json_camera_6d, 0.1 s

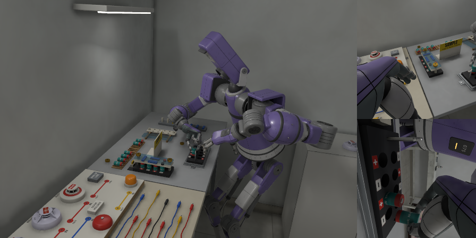R 82 156 1570, -3 83 -56, 100 4 2, 7, tips 15 32 124, 15 64 125, 7 45 63, -10 43 55. L 172 125 1191, 5 71 70, 97 13 -21, 96, tips 15 12 123, 21 -106 124, 4 -106 125, -13 -107 122. Base. Camera 1582, 5 -94 -35
{"right": {"position": [0.082, 0.156, 1.570], "rotation": [-0.036, 0.555, 0.831, 0.999, 0.042, 0.016], "gripper": 0.007, "thumb": [0.015, 0.032, 0.124], "index": [0.015, 0.064, 0.125], "middle": [0.007, 0.045, 0.063], "ring": [-0.010, 0.043, 0.055]}, "left": {"position": [0.172, 0.125, 1.191], "rotation": [0.243, -0.689, 0.683, 0.969, 0.133, -0.210], "gripper": 0.096, "thumb": [0.015, 0.012, 0.123], "index": [0.021, -0.106, 0.124], "middle": [0.004, -0.106, 0.125], "ring": [-0.013, -0.107, 0.122]}, "base": [0.000, 0.000, 0.000]}

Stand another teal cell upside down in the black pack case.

{"right": {"position": [0.082, 0.166, 1.573], "rotation": [-0.039, 0.547, 0.836, 0.999, 0.043, 0.018], "gripper": 0.000, "thumb": [0.017, 0.049, 0.118], "index": [0.018, 0.047, 0.120], "middle": [0.007, 0.045, 0.063], "ring": [-0.010, 0.043, 0.055]}, "left": {"position": [0.172, 0.125, 1.191], "rotation": [0.243, -0.689, 0.682, 0.969, 0.133, -0.210], "gripper": 0.096, "thumb": [0.015, 0.012, 0.123], "index": [0.021, -0.106, 0.124], "middle": [0.004, -0.106, 0.125], "ring": [-0.013, -0.107, 0.122]}, "base": [0.000, 0.000, 0.000]}
